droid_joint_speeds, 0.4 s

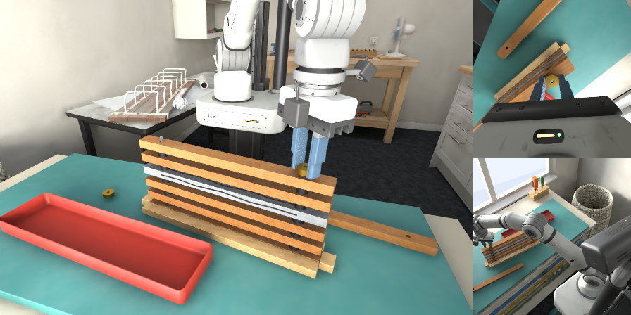R joints -31 48 67 0 66 -109, 639 345 217, 0 0 -100, 65 76 0, 26. Torso joints 546. Base. Camera 1041 370 429, -84 -30 -45, -34 94 1

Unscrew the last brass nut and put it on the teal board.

[0.00, 0.00, 0.00, 0.00, 0.00, -2.04, 1.00, 0.000, 0.000, 0.000, 0.000]
